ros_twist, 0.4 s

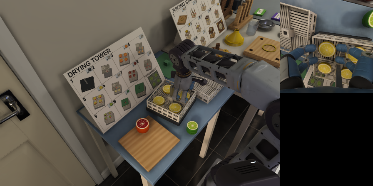R 626 -130 870, 4 -19 -98, -27 94 -19, 46, tips 19 -31 130, 18 31 130, -18 31 131, -18 -31 131. Camera 301 393 1538, 52 -44 -73, -71 -70 -9

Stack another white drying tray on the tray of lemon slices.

twist: {linear: {x: 0.012, y: -0.156, z: 0.076}, angular: {x: 0.21, y: 0.00, z: -0.29}}
gripper: {position: 0.046}
thumb: {thumb_x: 0.000, thumb_y: 0.000, thumb_z: 0.000}
index: {index_x: 0.000, index_y: 0.000, index_z: 0.000}
middle: {middle_x: 0.000, middle_y: 0.000, middle_z: 0.000}
ring: {ring_x: 0.000, ring_y: 0.000, ring_z: 0.000}
